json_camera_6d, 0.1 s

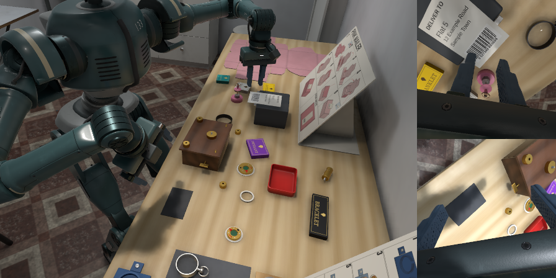R -128 48 725, 19 33 93, 47 -86 21, 110. L 160 -196 1048, -1 78 63, -98 12 -17, 29. Base. Camera 646, 2 -77 -63
{"right": {"position": [-0.128, 0.048, 0.725], "rotation": [-0.862, -0.397, 0.317, 0.471, -0.857, 0.209], "gripper": 0.110}, "left": {"position": [0.160, -0.196, 1.048], "rotation": [0.206, 0.620, -0.757, -0.978, 0.120, -0.169], "gripper": 0.029}, "base": [0.000, 0.000, 0.000]}

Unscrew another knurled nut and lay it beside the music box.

{"right": {"position": [-0.109, 0.026, 0.744], "rotation": [-0.748, -0.572, 0.336, 0.648, -0.737, 0.189], "gripper": 0.110}, "left": {"position": [0.159, -0.195, 1.048], "rotation": [0.206, 0.620, -0.757, -0.978, 0.119, -0.169], "gripper": 0.029}, "base": [0.000, 0.000, 0.000]}
